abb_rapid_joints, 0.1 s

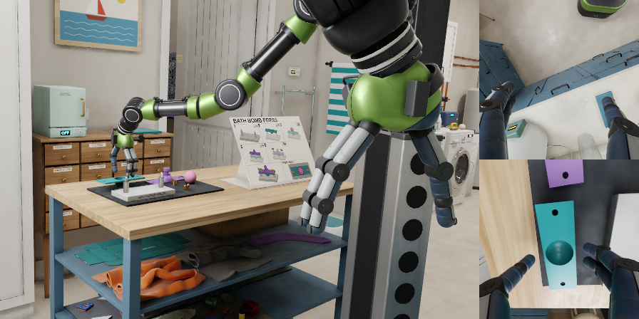R joints 25 34 50 -25 -51 -139, 647 -516 67, 0 0 -100, -57 82 0, 73, tips 0 -46 145, 12 44 147, -12 44 147. L joints 56 64 31 -36 -115 -66, 403 800 295, 0 0 -100, -100 0 0, 126, tips 0 75 145, 12 -74 147, -12 -74 147. Torso joints 775. Base. Camera 657 1205 420, -25 -95 -17, -97 24 6
T_ROB_R: MoveAbsJ [24.5,33.7,50.1,-24.8,-50.8,-138.9], vmax, fine, tool0;
T_ROB_R: g_MoveTo 72.8;
T_ROB_R: Set_thumb [0.0,-45.7,145.5];
T_ROB_R: Set_index [11.5,44.3,146.8];
T_ROB_R: Set_middle [-11.5,44.3,146.8];
T_ROB_L: MoveAbsJ [56.0,64.1,31.0,-36.0,-115.3,-65.9], vmax, fine, tool0;
T_ROB_L: g_MoveTo 126.1;
T_ROB_L: Set_thumb [0.0,75.2,145.4];
T_ROB_L: Set_index [11.5,-74.1,146.5];
T_ROB_L: Set_middle [-11.5,-74.1,146.5];
Set_torso [775.1];
Set_base [0.0,0.0,0.0];

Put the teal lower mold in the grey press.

T_ROB_R: MoveAbsJ [24.2,34.4,47.3,-26.2,-49.0,-137.2], vmax, fine, tool0;
T_ROB_R: g_MoveTo 72.7;
T_ROB_R: Set_thumb [0.0,-45.4,145.9];
T_ROB_R: Set_index [11.5,44.5,146.4];
T_ROB_R: Set_middle [-11.5,44.5,146.4];
Set_base [0.0,0.1,0.0];
